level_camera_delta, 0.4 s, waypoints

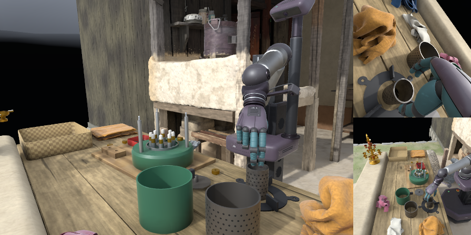R 209 233 619, 0 100 0, -34 0 -94, 71, tips 15 4 124, 24 91 125, 6 90 125, -9 40 66, -21 39 59. Base. Camera 347, -1 19 98, 100 4 0

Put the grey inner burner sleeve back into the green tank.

R500535500499500500495t500501500i500496500m500496500r500500500l500500499 B500500500
